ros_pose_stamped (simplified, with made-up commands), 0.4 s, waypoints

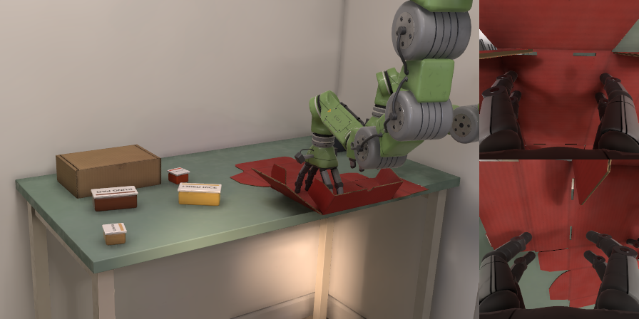R 544 -161 60, 1 17 -98, 1 98 17, 85, tips 18 -50 147, 18 50 146, -18 51 147, -18 -50 147. L 511 64 15, 1 0 -100, 100 -2 1, 126, tips 18 72 147, 18 -74 146, -18 -74 147, -18 73 147. Base. Camera -756 1195 634, 79 -54 -30, -55 -83 3
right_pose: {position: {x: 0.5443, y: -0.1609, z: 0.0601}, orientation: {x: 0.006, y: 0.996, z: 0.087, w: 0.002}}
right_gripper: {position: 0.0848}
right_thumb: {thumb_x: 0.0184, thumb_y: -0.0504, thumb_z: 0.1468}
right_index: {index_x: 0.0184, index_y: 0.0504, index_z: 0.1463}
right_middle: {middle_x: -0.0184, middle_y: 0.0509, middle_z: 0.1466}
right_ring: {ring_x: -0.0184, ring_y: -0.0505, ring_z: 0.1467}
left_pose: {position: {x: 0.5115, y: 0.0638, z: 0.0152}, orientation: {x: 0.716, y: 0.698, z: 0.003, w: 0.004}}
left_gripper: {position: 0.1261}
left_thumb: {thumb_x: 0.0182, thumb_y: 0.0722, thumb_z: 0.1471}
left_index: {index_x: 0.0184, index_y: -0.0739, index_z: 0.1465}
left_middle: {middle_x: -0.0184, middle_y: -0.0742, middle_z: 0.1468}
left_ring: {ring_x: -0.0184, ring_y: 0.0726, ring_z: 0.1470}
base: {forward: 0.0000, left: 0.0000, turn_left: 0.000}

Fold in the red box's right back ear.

right_pose: {position: {x: 0.6192, y: -0.1774, z: 0.0524}, orientation: {x: 0.009, y: 0.989, z: 0.149, w: 0.011}}
right_gripper: {position: 0.0854}
right_thumb: {thumb_x: 0.0184, thumb_y: -0.0506, thumb_z: 0.1468}
right_index: {index_x: 0.0184, index_y: 0.0506, index_z: 0.1461}
right_middle: {middle_x: -0.0184, middle_y: 0.0514, middle_z: 0.1465}
right_ring: {ring_x: -0.0184, ring_y: -0.0508, ring_z: 0.1467}
left_pose: {position: {x: 0.5075, y: 0.0645, z: 0.0154}, orientation: {x: 0.712, y: 0.698, z: 0.054, w: 0.056}}
left_gripper: {position: 0.1120}
left_thumb: {thumb_x: 0.0182, thumb_y: 0.0694, thumb_z: 0.1485}
left_index: {index_x: 0.0184, index_y: -0.0617, index_z: 0.1504}
left_middle: {middle_x: -0.0184, middle_y: -0.0606, middle_z: 0.1504}
left_ring: {ring_x: -0.0184, ring_y: 0.0695, ring_z: 0.1486}
